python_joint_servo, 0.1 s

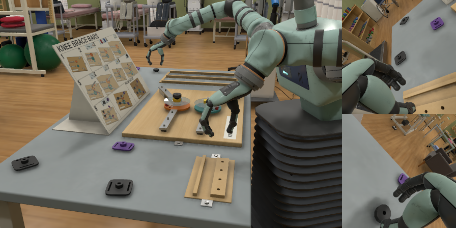R joints 51 113 -59 84 115 -38 27, 505 -640 46, 0 1 -100, 91 -40 0, 42, tips 13 12 104, 20 66 105, 5 67 105. L joints 102 108 -79 122 100 -67 63, 521 359 124, 0 0 -100, -100 0 0, 31, tips 13 -18 104, 20 -61 105, 5 -62 105. Torso joints 118. Base. Camera 759 996 432, -18 -91 -37, -98 20 -1
right.servo_j([0.888, 1.978, -1.030, 1.466, 2.008, -0.668, 0.469])
right.gripper.move(0.042)
right.move_thumb(0.013, 0.012, 0.104)
right.move_index(0.020, 0.066, 0.105)
right.move_middle(0.005, 0.067, 0.105)
left.servo_j([1.786, 1.891, -1.387, 2.130, 1.738, -1.164, 1.101])
left.gripper.move(0.031)
left.move_thumb(0.013, -0.018, 0.104)
left.move_index(0.020, -0.061, 0.105)
left.move_middle(0.005, -0.062, 0.105)
torso.move(0.118)
base.move(0.000, 0.000, 0.000)

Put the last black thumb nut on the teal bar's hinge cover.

right.servo_j([0.882, 1.976, -1.035, 1.467, 2.005, -0.654, 0.465])
right.move_thumb(0.013, 0.012, 0.105)
right.move_middle(0.005, 0.066, 0.105)
left.move_index(0.020, -0.060, 0.105)
left.move_middle(0.005, -0.061, 0.105)
